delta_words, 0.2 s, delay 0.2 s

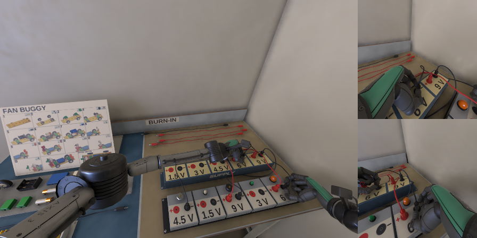R 406 507 243, -52 76 39, 57 -2 82, 12, tips 17 28 107, 17 66 108, 7 43 74, -10 40 66, -21 39 60. L 291 484 364, 67 73 -13, -27 7 -96, 1, tips 18 -34 107, 18 -56 109, 7 -46 62, -10 -44 56, -22 -42 51. Base. Head 0 31. Camera 541, 0 59 80, 100 0 0

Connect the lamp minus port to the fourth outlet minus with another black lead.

R right 1 up 33 near 2 tipnear 2 tipright 1 close 8t500505500i501492500m500500500r500500500l500500500 L up 1 tipaway 0 close 1t503476483i506522482m500500499r500500500l500500500 B500500500
